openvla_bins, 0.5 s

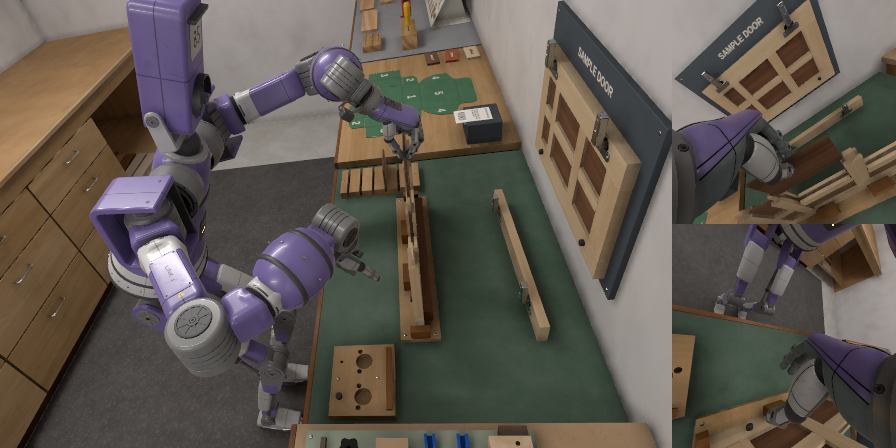R 61 108 1002, 65 54 53, -55 -15 82, 61, tips 14 9 124, 24 84 125, 6 85 125, -10 40 66. L 156 -159 1008, 21 70 68, -98 13 17, 1, tips 15 -37 124, 24 -53 125, 6 -54 125, -10 -44 55. Base. Camera 908, -19 -72 -67

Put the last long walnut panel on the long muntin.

128 128 128 128 128 128 162 128 128 128 128 128 128 128 128 128 128 128 128 130 135 135 128 128 128 0 129 128 128 128 128 128 128 128 128 128 128 128 128 128 128
